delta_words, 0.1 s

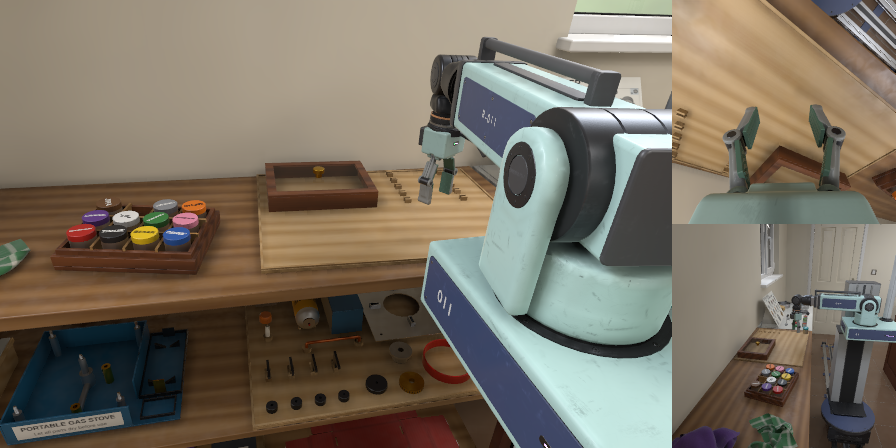R 216 378 824, 0 100 -1, -70 -1 -71, 62. Base. Camera 487, 2 49 87, 100 -4 0

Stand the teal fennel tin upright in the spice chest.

R right 64 down 2 away 7 tipaway 0 B500500500
